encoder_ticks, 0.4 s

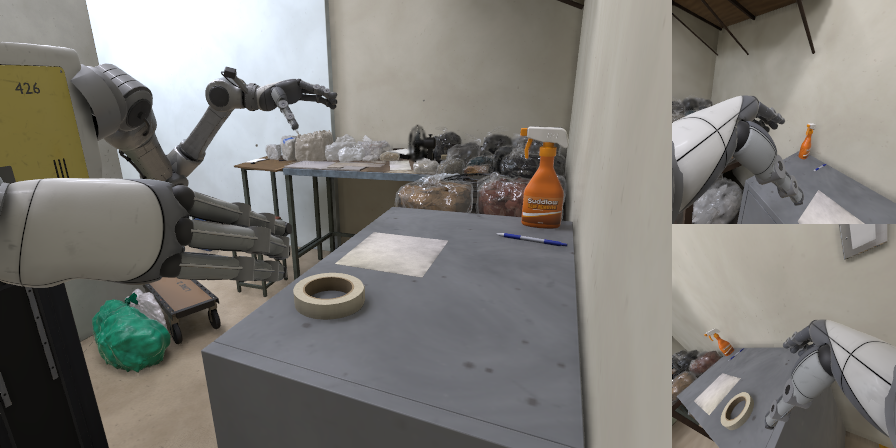R joints 31 38 -9 105 -101 61 -138, 591 -83 1107, -11 86 -50, 98 17 8, 104, tips 9 -10 133, 25 112 135, 7 113 135, -11 113 131. L joints -36 38 75 137 -112 55 -122, 331 543 1183, 85 -17 -50, -41 -82 -41, 104, tips 9 10 133, 25 -112 135, 6 -113 135, -11 -113 131. Torso joints 738. Camera 848 -335 1224, -45 84 -30, 89 46 -5
2406,2477,1949,3248,903,2742,474,104,9,-10,133,25,112,135,7,113,135,-11,113,131,1639,2481,2899,3612,769,2674,665,104,9,10,133,25,-112,135,6,-113,135,-11,-113,131,738

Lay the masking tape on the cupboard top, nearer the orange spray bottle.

2407,2477,1949,3248,903,2743,475,104,9,-10,133,25,112,135,7,113,135,-11,113,131,1638,2481,2900,3613,769,2675,666,87,9,10,133,19,-113,135,5,-65,119,-12,-68,124,738
